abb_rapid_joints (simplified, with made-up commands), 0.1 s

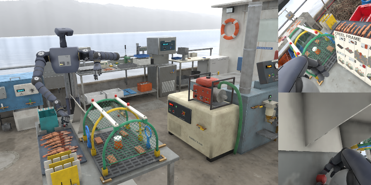R joints 53 8 -105 50 14 -18 31, 601 -7 15, 39 -20 -90, 46 89 1, 7, tips 15 30 124, 15 61 126, 6 43 74, -10 40 66, -21 39 60. L joints 68 76 -62 122 65 -70 42, 500 319 414, 0 0 -100, -100 8 0, 38, tips 15 -21 124, 24 -73 125, 7 -73 125, -10 -40 66, -21 -39 60. Torso joints 941. Base. Camera 2417 337 829, -94 19 -29, 21 98 -3
T_ROB_R: MoveAbsJ [53.2,8.2,-105.3,50.4,14.4,-18.1,31.3], v10, fine, tool0;
T_ROB_R: g_MoveTo 6.8;
T_ROB_R: Set_thumb [15.0,30.4,124.3];
T_ROB_R: Set_index [15.4,61.0,126.1];
T_ROB_R: Set_middle [6.4,43.5,74.5];
T_ROB_R: Set_ring [-9.5,40.3,66.4];
T_ROB_R: Set_little [-21.4,39.0,59.9];
T_ROB_L: MoveAbsJ [67.8,76.1,-61.5,121.6,65.1,-70.0,42.0], v10, fine, tool0;
T_ROB_L: g_MoveTo 37.6;
T_ROB_L: Set_thumb [15.1,-20.5,124.3];
T_ROB_L: Set_index [23.9,-73.1,125.2];
T_ROB_L: Set_middle [6.8,-73.1,125.5];
T_ROB_L: Set_ring [-9.7,-40.1,65.7];
T_ROB_L: Set_little [-21.4,-39.0,59.6];
Set_torso [940.7];
Set_base [0.0,0.0,0.0];

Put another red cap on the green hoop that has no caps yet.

T_ROB_R: MoveAbsJ [53.2,8.2,-105.4,50.3,14.5,-18.1,31.3], v20, fine, tool0;
T_ROB_R: g_MoveTo 0.0;
T_ROB_R: Set_thumb [15.5,35.3,122.8];
T_ROB_R: Set_index [16.4,54.9,123.5];
T_ROB_R: Set_middle [6.4,43.5,72.5];
T_ROB_R: Set_ring [-9.5,40.3,64.4];
T_ROB_R: Set_little [-20.9,39.0,57.9];
T_ROB_L: Set_thumb [15.0,-20.2,124.3];
T_ROB_L: Set_index [23.9,-72.5,125.2];
T_ROB_L: Set_little [-21.3,-39.0,59.0];
Set_base [0.1,0.0,0.0];
